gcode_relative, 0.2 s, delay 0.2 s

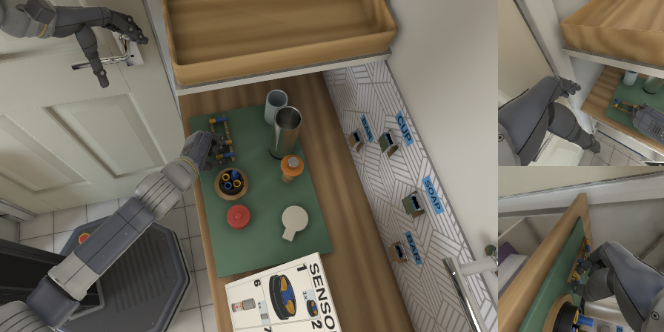R 482 64 26, 68 -7 -73, 15 99 5, 7, tips 15 31 125, 15 63 126, 7 44 74, -10 41 66, -22 39 60. L 354 226 241, 27 -34 -90, -77 -63 1, 96, tips 15 12 123, 21 -106 124, 4 -106 125, -13 -107 122, -28 -104 102. Base. Camera 410 -261 786, 15 34 -93, 93 -36 2

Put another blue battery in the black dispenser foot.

T1 G91 G1 X-0.2 Y0.1 Z-0.7
